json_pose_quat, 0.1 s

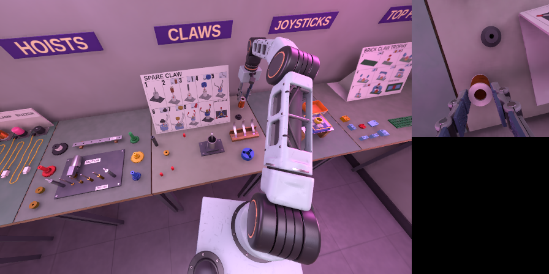R 700 0 927, -1 0 -100, -31 95 0, 36. Camera -9 143 1520, 56 6 -83, 11 -99 0
{"arm": {"position": [0.700, 0.000, 0.927], "rotation": [0.003, 0.159, -0.987, -0.001], "gripper": 0.036}}

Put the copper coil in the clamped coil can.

{"arm": {"position": [0.700, 0.001, 0.930], "rotation": [0.002, 0.159, -0.987, -0.001], "gripper": 0.026}}
